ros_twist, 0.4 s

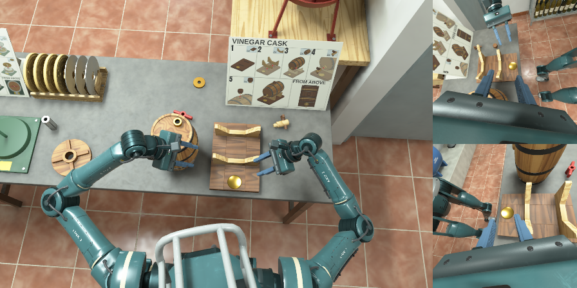R 448 -141 168, -17 69 -71, 97 25 0, 40. L 426 85 319, 12 -68 -72, -92 19 -34, 46. Base. Camera 66 -12 1377, 35 2 -93, 5 -100 0

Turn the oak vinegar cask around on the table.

right_twist: {linear: {x: 0.000, y: 0.000, z: 0.000}, angular: {x: 0.00, y: 0.00, z: 0.00}}
right_gripper: {position: 0.040}
left_twist: {linear: {x: 0.067, y: 0.027, z: -0.019}, angular: {x: 0.23, y: 0.27, z: 0.58}}
left_gripper: {position: 0.046}
cmd_vel: {linear: {x: 0.000, y: 0.000}, angular: {z: 0.000}}
